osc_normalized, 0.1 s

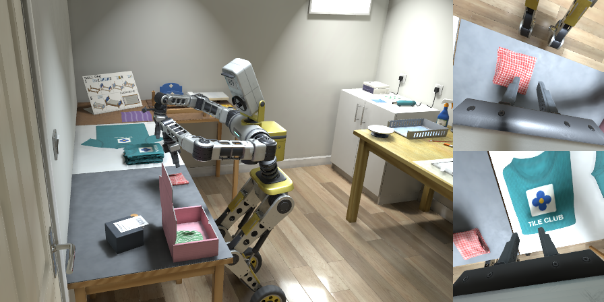R 458 -351 160, 13 0 -99, 0 -100 0, 40. L 411 -37 120, -21 -2 -98, -11 99 0, 36. Base. Camera 765 1812 955, -29 -88 -38, -95 30 4

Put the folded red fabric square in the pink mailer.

[0.000, 0.000, 0.000, 0.000, 0.000, 0.000, 0.28, 0.005, 0.003, -0.036, 0.000, 0.000, 0.000, 0.35, 0.000, 0.000, 0.000]
